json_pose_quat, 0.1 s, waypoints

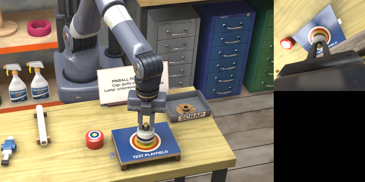R 570 144 105, 0 0 -100, 29 96 0, 21. Camera 1597 -119 1036, -78 18 -60, 21 98 2
{"arm": {"position": [0.570, 0.144, 0.105], "rotation": [0.001, -0.144, -0.990, 0.001], "gripper": 0.021}}

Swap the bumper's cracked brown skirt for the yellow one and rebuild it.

{"arm": {"position": [0.570, 0.144, 0.104], "rotation": [0.001, -0.467, -0.884, 0.001], "gripper": 0.014}}
